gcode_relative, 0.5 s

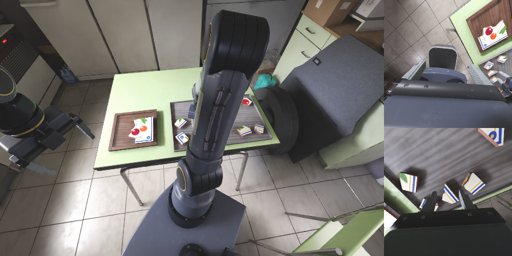R 188 -463 67, 1 0 -100, -97 -22 -1, 55. L 373 -59 318, 0 0 -100, 0 -100 0, 110. Base. Head -60 55. Camera 7 -64 686, 28 -49 -82, -87 -49 0

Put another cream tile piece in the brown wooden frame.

T1 G91 G1 X-121.0 Y-79.2 Z-0.3 A0.2 B-0.1 C-3.3 S54.5
